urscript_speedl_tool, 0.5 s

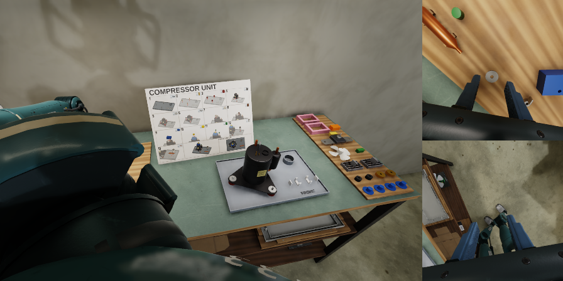R 470 276 -105, -1 100 -1, 12 -1 -99, 48. L -461 500 503, 0 100 0, -68 0 -73, 42. Base. Head 48 41. Camera 554, 0 66 75, 100 0 0

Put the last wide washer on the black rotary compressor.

speedl(in_tool([0.000, 0.000, 0.000, 0.00, 0.00, 0.00]), a=5) # right
rq_move(145) # right
speedl(in_tool([0.000, -0.002, 0.060, 0.00, 0.00, 0.00]), a=5) # left
rq_move(157) # left
set_base([0.000, 0.000, 0.000])
set_head([0.00, 0.00])
